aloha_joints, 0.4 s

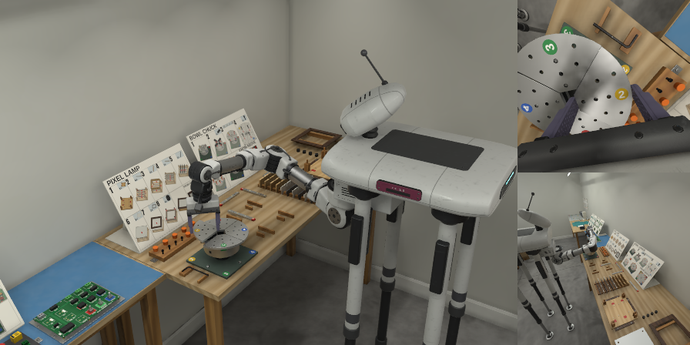R joints 17 103 -77 99 -76 100 -50, 652 277 997, 0 0 -100, 71 70 0, 83. Torso joints 581. Base. Camera -488 1559 2063, 51 -73 -45, -82 -57 -2
[0.298, 1.791, -1.350, 1.726, -1.319, 1.753, -0.874, 0.76, 0.581, 0.000, 0.000, 0.000]

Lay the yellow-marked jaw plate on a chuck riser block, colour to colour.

[0.302, 1.780, -1.361, 1.737, -1.330, 1.742, -0.872, 0.67, 0.581, 0.000, 0.000, 0.000]
